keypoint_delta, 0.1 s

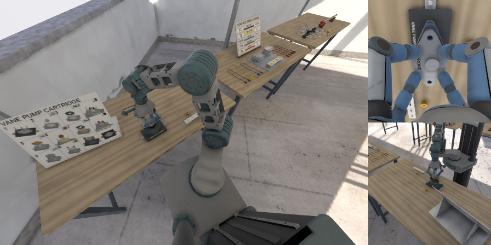R -203 585 416, 0 100 0, 13 0 99, 47, tips 0 -32 155, 32 0 155, 0 33 155, -34 0 155. Base. Camera 717, 0 83 56, 100 0 0

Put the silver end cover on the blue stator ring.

R499500500502500515498500485t500519492i467500482m500468484r531500484 B500500500
